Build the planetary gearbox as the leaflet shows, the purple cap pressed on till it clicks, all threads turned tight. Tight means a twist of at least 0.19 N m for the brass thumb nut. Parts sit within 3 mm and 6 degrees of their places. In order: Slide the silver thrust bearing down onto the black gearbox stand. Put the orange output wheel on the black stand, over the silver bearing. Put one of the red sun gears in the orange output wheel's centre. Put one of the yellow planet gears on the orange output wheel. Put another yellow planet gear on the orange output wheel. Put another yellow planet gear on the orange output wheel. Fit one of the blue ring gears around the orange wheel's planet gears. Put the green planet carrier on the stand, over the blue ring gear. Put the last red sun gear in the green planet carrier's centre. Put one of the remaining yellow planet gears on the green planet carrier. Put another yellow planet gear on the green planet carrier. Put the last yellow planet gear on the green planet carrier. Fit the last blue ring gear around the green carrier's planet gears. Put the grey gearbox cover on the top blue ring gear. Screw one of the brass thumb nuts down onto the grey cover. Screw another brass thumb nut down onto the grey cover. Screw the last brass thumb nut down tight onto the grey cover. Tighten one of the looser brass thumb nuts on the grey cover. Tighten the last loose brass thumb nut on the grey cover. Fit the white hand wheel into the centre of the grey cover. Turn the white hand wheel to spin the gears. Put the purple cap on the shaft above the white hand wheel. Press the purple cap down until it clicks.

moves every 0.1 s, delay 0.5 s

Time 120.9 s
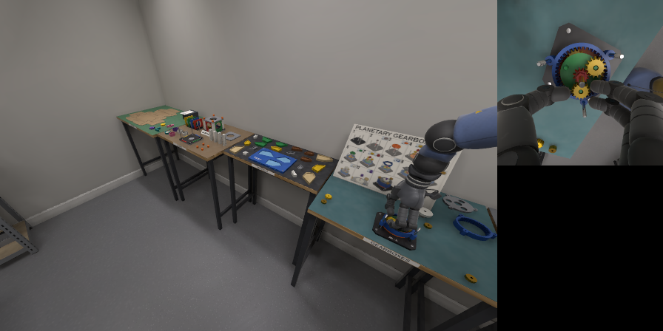C534 R642642366500600499471499404030t500473659i515525660m485526660e670486285

R483490517500478500500e485491521
R475502526500468500500e483497536
R469508531500462500500e479499544
R467510532501459500500e476499546
R466513532501458501500e473501547
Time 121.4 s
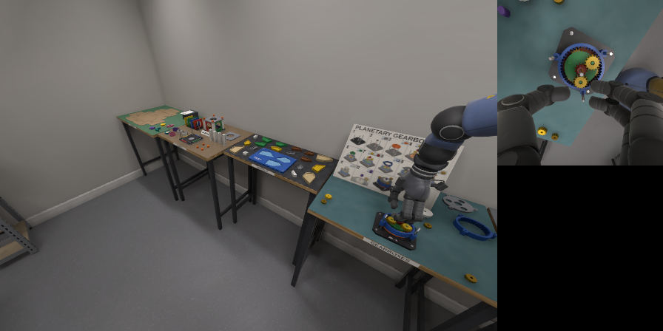C534 R641631366500600500474500403030t500473659i515525660m485526660e668480281

R466515533501458501500e481512544
R466516534501457501500e487520542
R467516533501458501500e493526538
R468514531502460501500e493525535
R471513529502463501500e492524531
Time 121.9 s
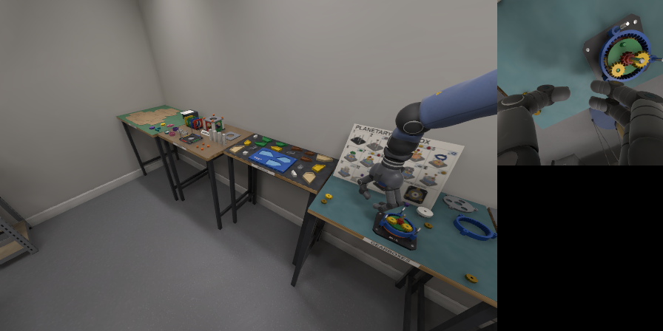C534 R626634381501600499540499408030t500473659i515525660m485526660e655475300

R474511525501468501500e488518528
R479509519501474501500e493518522
R484505515501480501500e498516516
R490503509501487501500e497511511
R495501504501494500500e498506506
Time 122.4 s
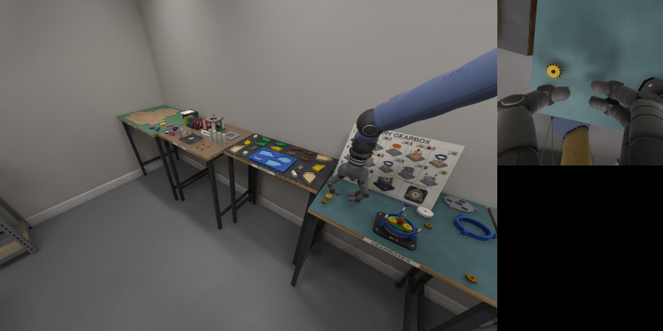C534 R608643400501600499593499464030t500473659i515525660m485526660e645483323

Re501504503
hold
hold
R500502499
R501506500
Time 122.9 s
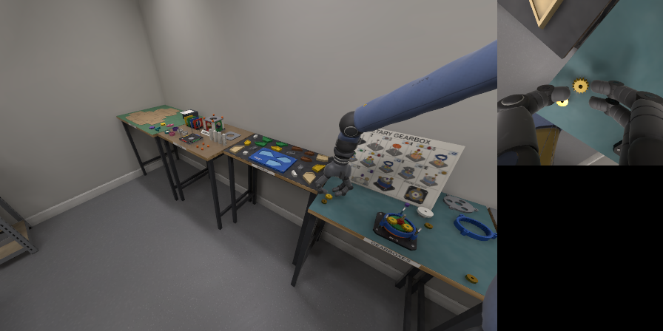C534 R599648409500600500600500502030t500473659i515525660m485526660e640490334

R501509500
R500509499
R499505498
hold
hold
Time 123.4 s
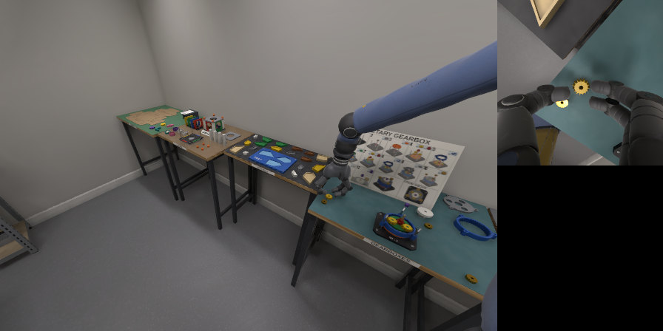C534 R599649409500600500600500502030t500473659i515525660m485526660e640491334

hold
Rt500506500i500495500m500495500
Rt500507500
Ri500495500m500495500
Ri500495500m500495500
